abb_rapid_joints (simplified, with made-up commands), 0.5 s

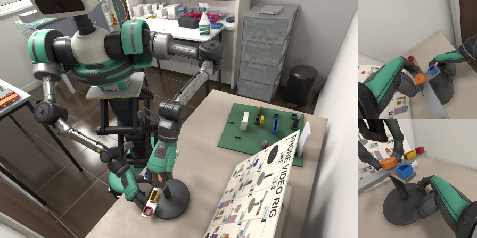R joints 62 -5 -86 58 17 -25 102, 527 277 30, -2 72 -69, 99 11 9, 72, tips 16 4 124, 24 90 126, 6 91 125, -10 40 66, -21 39 60. L joints 66 76 -63 105 79 -53 6, 525 324 153, 0 0 -100, -93 37 0, 25, tips 16 -25 124, 23 -67 126, 4 -65 125, -10 -40 59, -21 -40 54. Torso joints 268. Base. Camera 869 475 721, -72 -14 -68, -7 99 -12
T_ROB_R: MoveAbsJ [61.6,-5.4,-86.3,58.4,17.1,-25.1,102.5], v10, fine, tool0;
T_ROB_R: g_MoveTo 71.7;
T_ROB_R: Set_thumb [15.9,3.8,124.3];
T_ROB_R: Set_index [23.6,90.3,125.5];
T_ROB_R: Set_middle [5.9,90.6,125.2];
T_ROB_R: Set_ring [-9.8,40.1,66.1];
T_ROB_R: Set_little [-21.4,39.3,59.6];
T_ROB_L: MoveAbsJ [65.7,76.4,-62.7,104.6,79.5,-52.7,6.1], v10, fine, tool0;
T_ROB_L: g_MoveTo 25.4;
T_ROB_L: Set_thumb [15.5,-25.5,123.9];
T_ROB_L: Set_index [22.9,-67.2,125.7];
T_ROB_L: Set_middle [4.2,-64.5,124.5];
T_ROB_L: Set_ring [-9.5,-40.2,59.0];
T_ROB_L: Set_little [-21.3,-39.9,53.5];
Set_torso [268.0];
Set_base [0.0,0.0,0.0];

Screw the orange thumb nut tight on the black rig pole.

T_ROB_R: MoveAbsJ [60.7,-5.7,-86.1,57.5,14.9,-24.8,102.9], v20, fine, tool0;
T_ROB_R: g_MoveTo 74.1;
T_ROB_R: Set_thumb [4.0,1.6,123.0];
T_ROB_R: Set_index [23.6,90.5,125.5];
T_ROB_R: Set_middle [5.8,90.8,125.2];
T_ROB_R: Set_ring [-9.5,40.2,65.7];
T_ROB_R: Set_little [-20.7,39.3,58.8];
T_ROB_L: MoveAbsJ [65.4,75.3,-61.6,100.4,89.4,-53.6,-10.5], v40, fine, tool0;
T_ROB_L: g_MoveTo 10.9;
T_ROB_L: Set_thumb [18.5,-63.5,107.9];
T_ROB_L: Set_index [20.2,-42.9,116.7];
T_ROB_L: Set_middle [5.2,-46.6,115.8];
T_ROB_L: Set_ring [-10.0,-41.5,56.6];
T_ROB_L: Set_little [-21.3,-41.1,51.2];
Set_base [-0.1,0.0,0.0];
